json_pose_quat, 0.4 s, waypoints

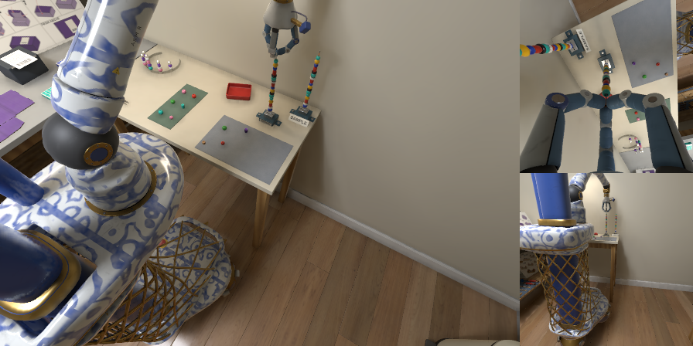R 596 -135 1051, 0 -1 -100, -62 79 0, 2, tips 0 -10 132, 8 4 132, -8 4 132. Base. Camera -58 -402 1479, 50 21 -84, 47 -88 6
{"arm": {"position": [0.596, -0.135, 1.051], "rotation": [0.001, 0.327, -0.945, 0.003], "gripper": 0.002, "thumb": [0.000, -0.010, 0.132], "index": [0.008, 0.004, 0.132], "middle": [-0.008, 0.004, 0.132]}, "base": [0.000, 0.000, 0.000]}

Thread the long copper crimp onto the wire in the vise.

{"arm": {"position": [0.596, -0.135, 1.043], "rotation": [0.000, 0.326, -0.945, 0.003], "gripper": 0.001, "thumb": [0.000, -0.010, 0.131], "index": [0.007, 0.005, 0.131], "middle": [-0.007, 0.003, 0.132]}}
